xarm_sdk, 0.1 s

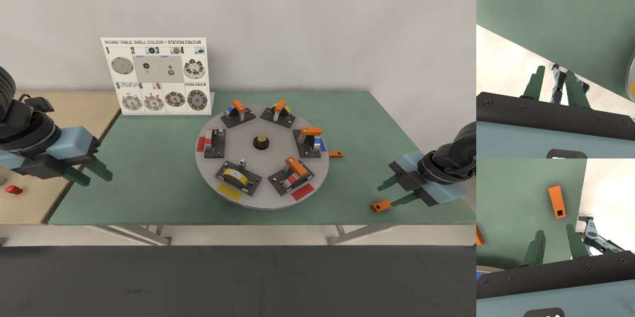R 354 -415 906, 0 0 -100, -97 -26 0, 36. L 352 312 1008, 1 0 -100, 26 -97 0, 36. Base. Head 0 54. Camera 181 0 1314, 59 0 -81, 0 -100 0
right.set_servo_cartesian([354.3, -415.0, 905.5, 179.9, 0.2, -75.0])
right.set_gripper_position(276)
left.set_servo_cartesian([352.0, 312.4, 1008.4, 179.7, -0.5, 15.1])
left.set_gripper_position(276)
base.move(0.0, 0.0, 0.0)
head.move(-0.1, 54.1)

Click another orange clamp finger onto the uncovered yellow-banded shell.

right.set_servo_cartesian([348.7, -437.7, 886.2, 179.9, -0.3, -74.3])
left.set_servo_cartesian([352.1, 312.4, 1008.3, 179.8, -0.5, 15.1])
base.move(0.1, -0.2, 0.0)
